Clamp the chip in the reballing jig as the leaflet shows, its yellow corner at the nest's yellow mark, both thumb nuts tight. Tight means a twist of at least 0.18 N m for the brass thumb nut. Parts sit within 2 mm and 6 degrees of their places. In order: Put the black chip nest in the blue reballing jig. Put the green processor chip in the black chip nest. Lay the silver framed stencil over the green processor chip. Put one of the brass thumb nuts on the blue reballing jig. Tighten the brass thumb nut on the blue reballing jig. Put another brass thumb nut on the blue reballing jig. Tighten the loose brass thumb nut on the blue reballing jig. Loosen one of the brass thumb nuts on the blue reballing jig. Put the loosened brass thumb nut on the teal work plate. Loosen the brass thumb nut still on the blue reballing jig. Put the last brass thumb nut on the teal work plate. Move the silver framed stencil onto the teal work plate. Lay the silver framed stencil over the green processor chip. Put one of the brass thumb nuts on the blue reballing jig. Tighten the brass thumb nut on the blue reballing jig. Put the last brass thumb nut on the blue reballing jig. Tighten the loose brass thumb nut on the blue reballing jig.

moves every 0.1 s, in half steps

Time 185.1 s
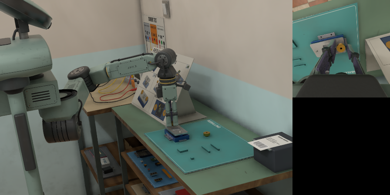C515 R510636668500600500496500600032e425593693

hold
R500500500
hold
hold
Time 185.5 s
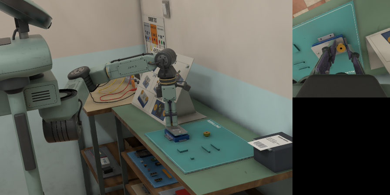C515 R510636668500600500501500600033e425593693

R500500500500500500488
hold
hold
hold
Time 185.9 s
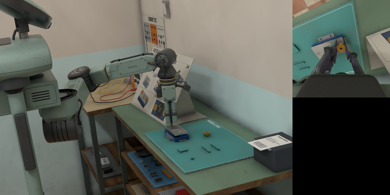C515 R510636668500600500502500600025e425593693

R500500500500492500500
R500500500500452500500e495488499
R500500500500410500500
R500500500500388500500e492472495
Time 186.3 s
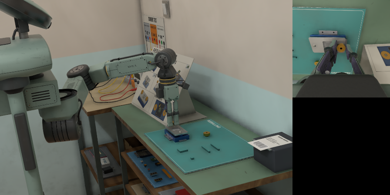C515 R510636668500600500467500595024e424591693

R500500500500386500500
R500500500500384500500e493466492
R500500500500386500500
R500500500502384499500e494464490
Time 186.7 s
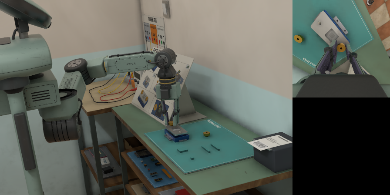C515 R510636668500600500404500527024e423585691

R500500500501386502500
R500498500500386500500e497464488
R500498500500384500500e495486496
R500498500500384500500
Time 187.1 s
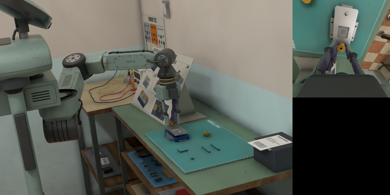C515 R510636668500600500416500445024e422579689

R501500502500384500500e503502501
R501500502501386502500e503502501
R500500500500384500500
R500500500500382500500e500500500
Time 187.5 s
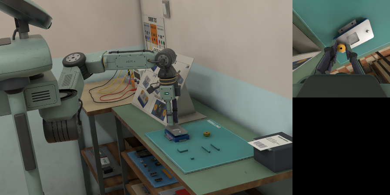C515 R510636668500600500476500403024e422578689

R500498500500386500500
R500500500500386500500e501504502
R500500500500386500500
R500500500500386500500e500500500
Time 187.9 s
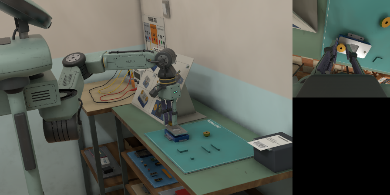C515 R510636668500600500566500425024e422578689

R501498502500384500500e503504501
R500498500500384500500
R500500500500382500500e501506502
R498500501500386500500
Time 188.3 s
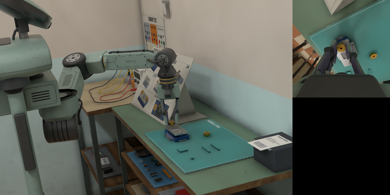C515 R510636668500600500600500501024e422579689

R500500500500386500500e499508503
R500498500500384500500
R500500500500392500500
R498500501500430500500
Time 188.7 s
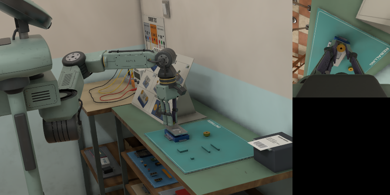C515 R510636668500600500570500572024e422577689

R500500500500474500500
hold
hold
hold
R500498500
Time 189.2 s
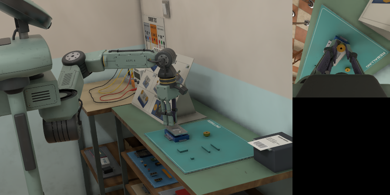C515 R510636668500600500566500575024e422577688

R500496500
R500494500
R500494500
hold
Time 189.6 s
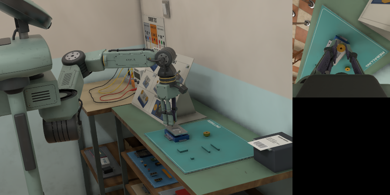C515 R510635668500600500566500575024e422576688

hold
hold
R500494500
R502486499500504500500
R512482500500520500500
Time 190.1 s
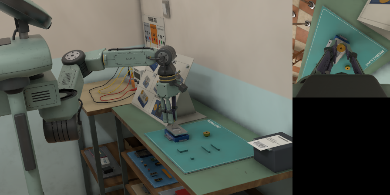C515 R510633668500600500567500574024e422576688

R523482500500542500500
R537488499500566500500
R547496497500582500500e550522503
R554504496500592500500e554524501
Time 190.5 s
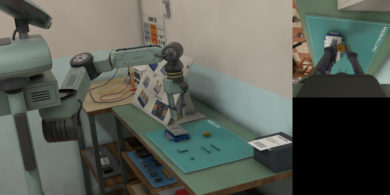C515 R519631668499600500595501530024e430579689

R554508496502596499500e557526498
R552512497502592499500e550530498
R552516497500592500500e551528495
R547520497500588500500e545526494
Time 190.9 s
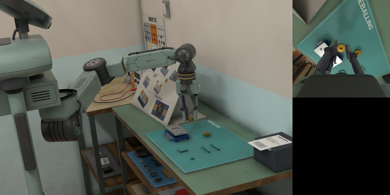C515 R529633667499600500595501470024e442585688

R543522498499578498500e541526494
R534524498501562497500e530524496
R522526498502542499500e521518497
R513526499502522499500e509514499
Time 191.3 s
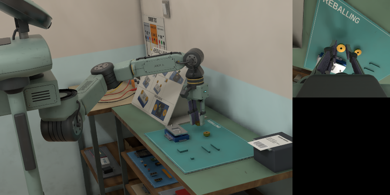C515 R536639667500600500570501429024e449590687

R504524500
R500516500
R497510499500500500500
hold
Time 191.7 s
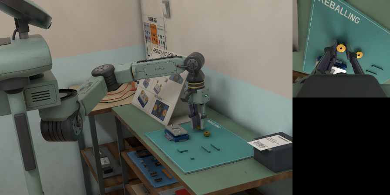C515 R537643667500600500569500428024e449592687

R500502500
hold
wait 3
R499500503
R499504503
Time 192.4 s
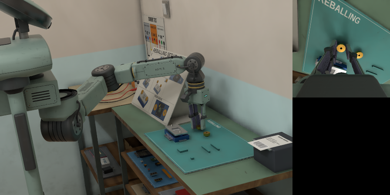C515 R537643667500600500569500428024e449593687

R500506500
R502508499
R500508500500500500510
hold
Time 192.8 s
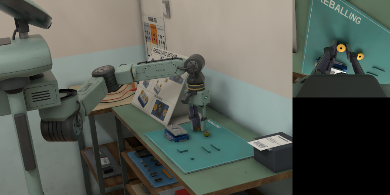C515 R537645667500600500569500428028e449593687

hold
hold
hold
hold
R500484500
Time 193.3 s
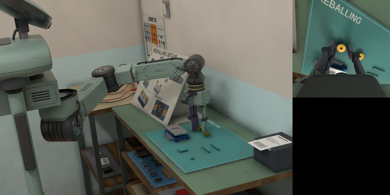C515 R537644667500600500569500428035e449594688

R499466498500504500533
R491462496500522500500
R482466492500546500500e485484502
R472472489500570500500e480490505
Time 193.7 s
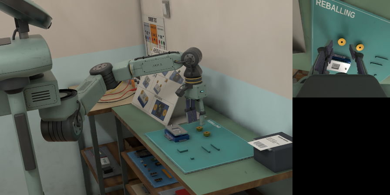C515 R534637666500600501551500414053e448591687

R464474486500590500500e475500508
R460482487498600501500e467490508
R459486485498604501500e468480505
R459488485501602502500e469492507
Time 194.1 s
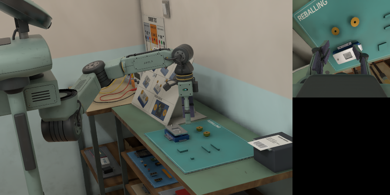C515 R525633663500600500479500402068e441588689

R459490485501602502500e466490506
R460494484498604501500e465488504
R460498484498600501500e469502507
R464504486500586500500e476512507
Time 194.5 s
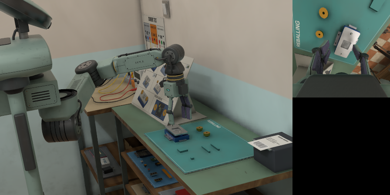C515 R516632660500600500418500442068e434588690

R473508490500568500500e476494503
R483510494501548502500e481486500
R491512496501526502500e491496501
R496510498498510501500
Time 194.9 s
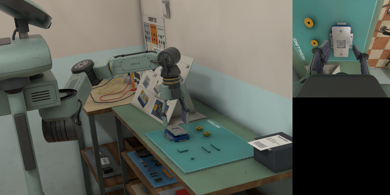C515 R513634658500600500405500469068e430587691

hold
hold
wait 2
R500502500
R500506500
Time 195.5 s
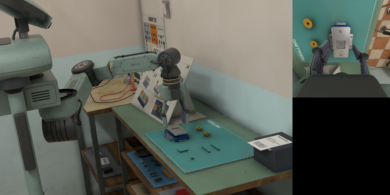C515 R513634658500600500405500470068e430587691

R500510500
R501512502
R501512502
R500510500
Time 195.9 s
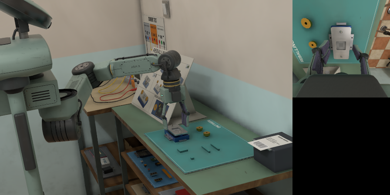C515 R513637659500600500405500470068e430589691

R500508500
R500508500
R500510500
R500510500
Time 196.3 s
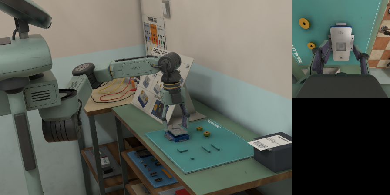C515 R513639658500600500405500470068e430590692

R500508500
hold
hold
R500500500500500500482
hold
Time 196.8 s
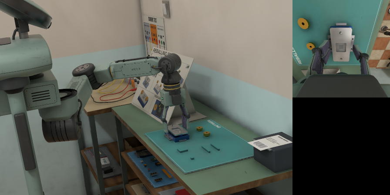C515 R513640658500600500405500470068e430590692

hold
hold
hold
hold
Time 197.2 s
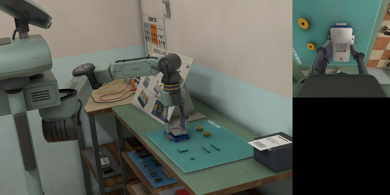C515 R513640658500600500405500470054e430590692

hold
hold
R500496500
R500492500
R500490500
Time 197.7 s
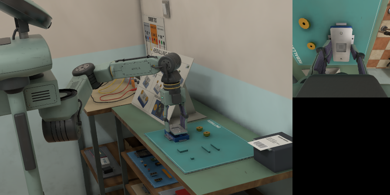C515 R513639658500600500405500470054e430590692

R500490500
R500490500
R500488500
R500488500e498486497
